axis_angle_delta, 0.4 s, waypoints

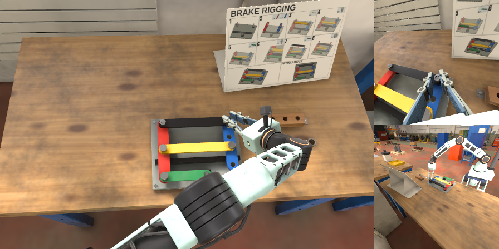R 434 -500 938, 72 26 -65, 35 -94 0, 18. Base. Camera 76 -222 1812, 38 -14 -91, -23 -97 5

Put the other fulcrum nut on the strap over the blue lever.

position: 0.0 0.0 -0.4; rotation: 0.90 -0.43 -0.08 0.1; gripper: 3.8
base: 0.0 0.0 0.0
